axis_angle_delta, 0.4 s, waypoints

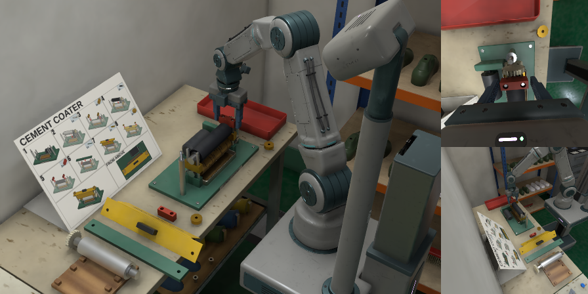R 494 -188 140, -1 0 -100, -100 -4 1, 68. Base. Camera -352 1030 1208, 46 -64 -62, -81 -59 1

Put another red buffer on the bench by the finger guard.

position: 0.0 0.0 0.0; rotation: -0.37 -0.93 0.00 0.1; gripper: 5.1
base: 0.0 0.0 0.0
